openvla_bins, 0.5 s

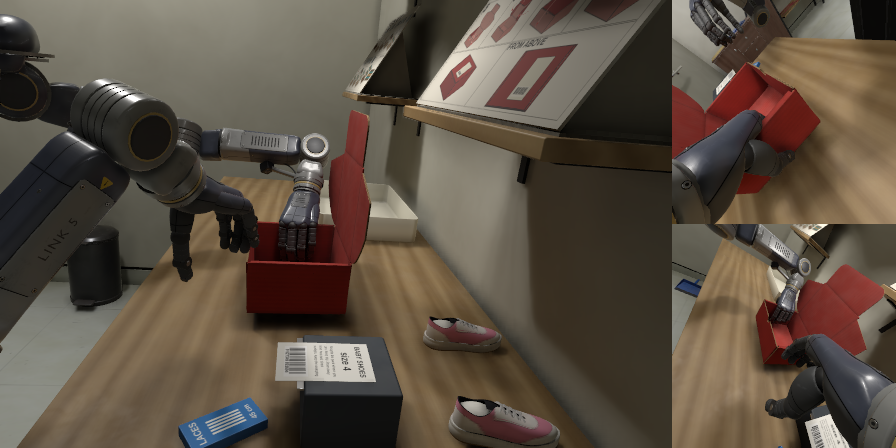R -170 42 588, -9 87 48, 42 -41 81, 68, tips 15 5 124, 21 89 125, 5 88 125, -13 89 121, -28 91 109. L -97 67 936, -8 96 28, 16 -27 95, 2, tips 19 -42 123, 21 -61 125, 4 -57 124, -12 -53 120, -27 -56 108. Base. Camera 1193, 9 -95 -30

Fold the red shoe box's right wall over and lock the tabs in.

129 129 128 128 128 128 181 128 128 128 128 128 128 128 128 128 128 128 128 128 128 128 129 129 128 128 128 128 0 128 128 128 128 128 128 128 128 128 128 128 128 128 128 128 128 128 128
